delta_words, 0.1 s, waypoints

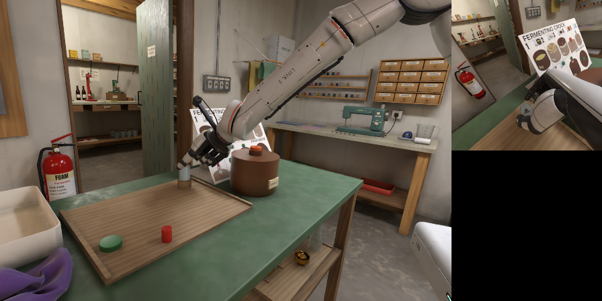R -125 239 757, -68 71 14, 21 0 98, 27, tips 21 33 176, 22 101 178, 9 62 105, -14 57 94, -30 56 85. Camera 341, 1 25 97, 100 -5 0

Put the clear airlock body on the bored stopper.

R down 24t500500500i499500500m500500500r500500500l501500500
